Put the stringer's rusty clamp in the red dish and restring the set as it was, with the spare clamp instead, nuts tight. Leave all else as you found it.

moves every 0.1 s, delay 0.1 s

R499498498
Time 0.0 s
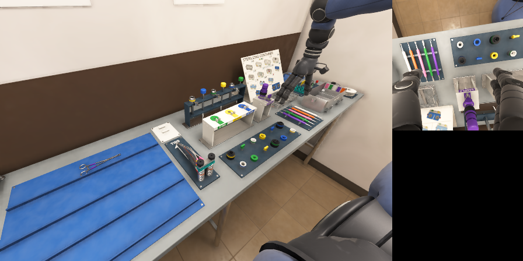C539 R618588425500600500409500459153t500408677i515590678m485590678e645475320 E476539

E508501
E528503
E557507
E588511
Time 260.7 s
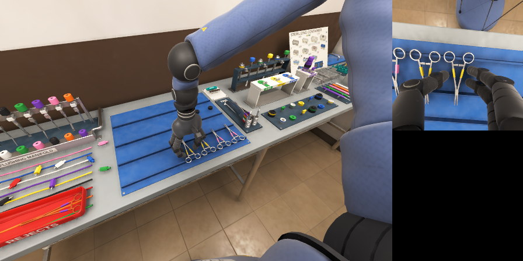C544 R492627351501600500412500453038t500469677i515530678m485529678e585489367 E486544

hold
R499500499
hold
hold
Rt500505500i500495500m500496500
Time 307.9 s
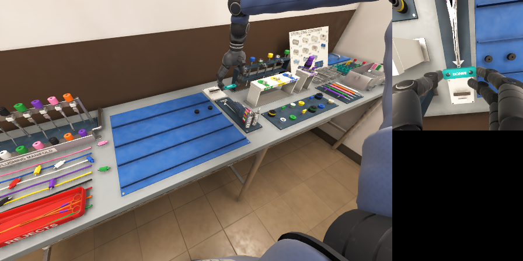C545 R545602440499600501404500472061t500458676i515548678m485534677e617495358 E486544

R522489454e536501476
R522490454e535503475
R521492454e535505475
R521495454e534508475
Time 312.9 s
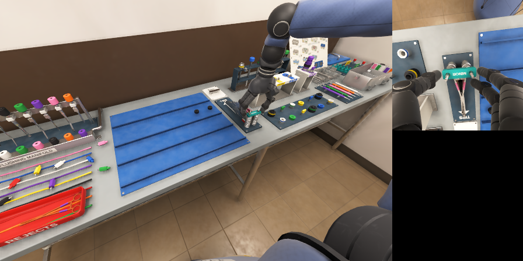C544 R566612396500600500404500472078t500450676i515555678m485545678e653506334 E486544

Ri500497500
hold
Rm500501500
R499498499
R499493499
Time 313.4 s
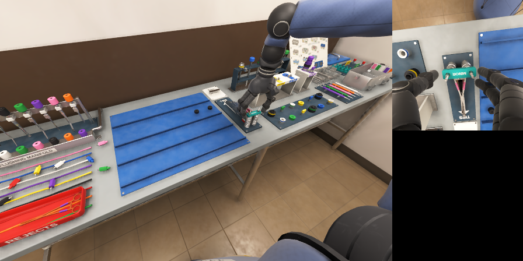C544 R566612396500600500404500472086t500445676i515554678m485553678e653506334 E486544

R499487499
R499478499m500501500
R499470499
R496468503e492478496
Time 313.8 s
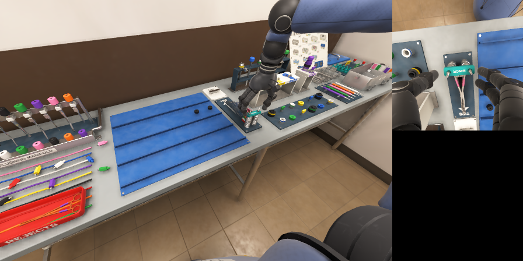C544 R567605396499600500404500472086t500445676i515554678m485553678e653503333 E486544

R492471511e483469500
R486482525e475477512
R481496538e468489525
R478505545e464495531
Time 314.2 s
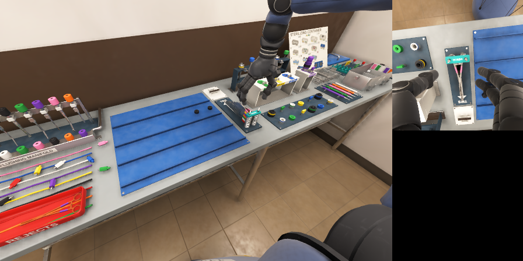C544 R562596405500600500404500472086t500445676i515554678m485553678e642492338 E486544

R477508546e463498531
R477510544e462501531
R477511543
R476511544502499500500
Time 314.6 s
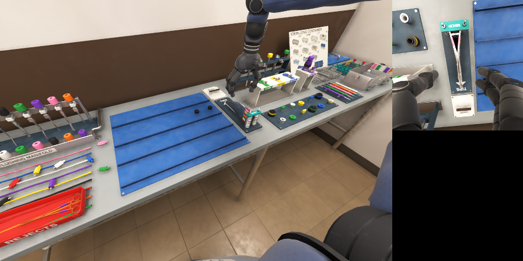C545 R552600425500600499404499472086t500445676i515554678m485553678e625491351 E486544

R477512545
R477512545
R477511544
R477511544
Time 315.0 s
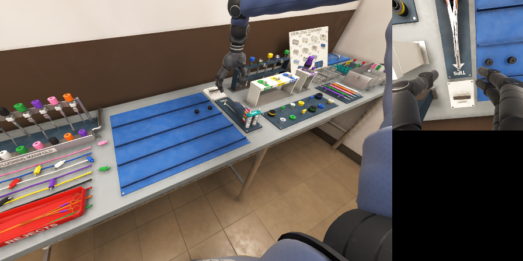C545 R543605443500600499404500471086t500445676i515554678m485553678e611494361 E486544

R477511544
R477512544501499499500
R478513542
R482516533
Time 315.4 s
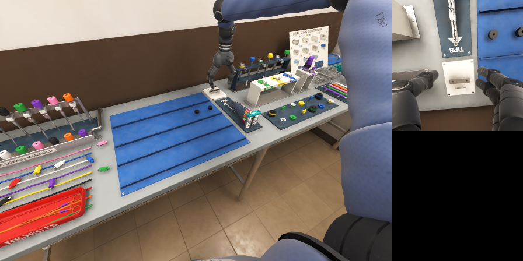C545 R533611463500600498404500470086t500445676i515554678m485553678e589501372 E486544

R489518520502500500500e474519512
R496515509
R500509502
R500504498
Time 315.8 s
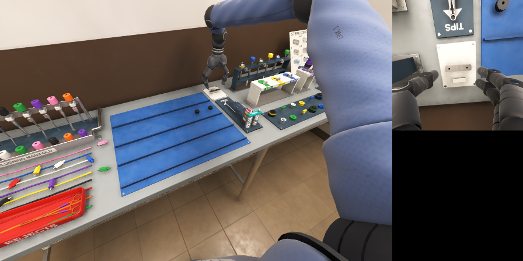C545 R528619474500600499405500470086t500445676i515554678m485553678e577507377 E486544

R499501498
hold
hold
hold
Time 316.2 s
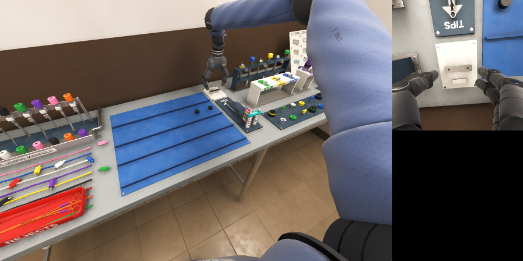C545 R528621474500600500405500470086t500445676i515554678m485553678e577508377 E486544

hold
hold
R499503498
R499509498501501500500
R499512499
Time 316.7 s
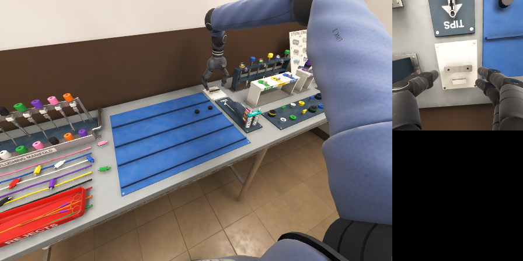C545 R528623474500600500404500471086t500445676i515554678m485553678e578510377 E486544

R500513499
R499510498
R499506498
hold
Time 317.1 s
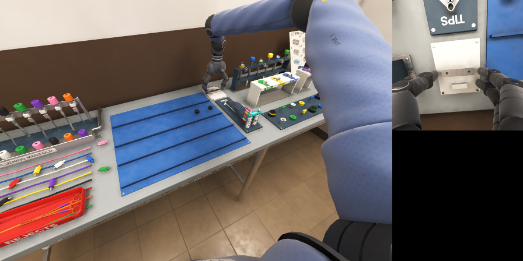C545 R527628474500600500404500471086t500445676i515554678m485553678e578512378 E486544

R500499498
hold
hold
Rt500505501i500496500m500496500
Rt500513501i500488500m500488500
